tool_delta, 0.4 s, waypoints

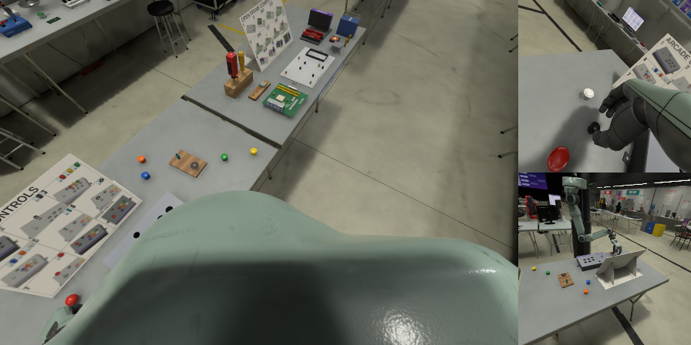R -530 752 -142, 1 100 0, -96 0 28, 41, tips 20 26 149, 30 86 150, 8 87 150, -13 48 80. Base. Camera 1616, 0 89 46, 100 0 0

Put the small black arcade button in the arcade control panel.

R499498531500500500487t500506500i500495500m500492500r500501500
